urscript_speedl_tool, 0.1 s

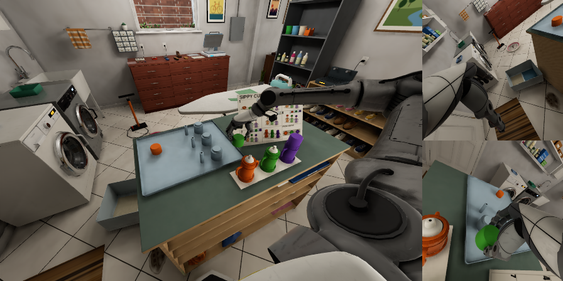R 134 431 531, 0 100 1, -99 0 11, 49, tips 13 18 134, 26 84 135, 6 83 135, -11 45 62. L -635 328 8, 0 100 0, 46 0 -89, 104, tips 9 10 133, 25 -112 135, 6 -113 135, -11 -113 131. Base. Head -27 40. Camera 578, 0 65 76, 100 0 0

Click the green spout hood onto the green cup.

speedl(in_tool([0.103, -0.149, -0.137, 0.00, 0.00, 0.00]), a=5) # right
rq_move(171) # right
set_thumb([0.000, 0.000, 0.000]) # right
set_index([0.000, 0.000, 0.000]) # right
set_middle([0.000, 0.000, 0.000]) # right
set_ring([0.000, 0.000, 0.000]) # right
speedl(in_tool([0.000, 0.000, 0.000, 0.00, 0.00, 0.00]), a=5) # left
rq_move(0) # left
set_thumb([0.000, 0.000, 0.000]) # left
set_index([0.000, 0.000, 0.000]) # left
set_middle([0.000, 0.000, 0.000]) # left
set_ring([0.000, 0.000, 0.000]) # left
set_base([0.000, 0.000, 0.00])
set_head([0.00, 0.00])
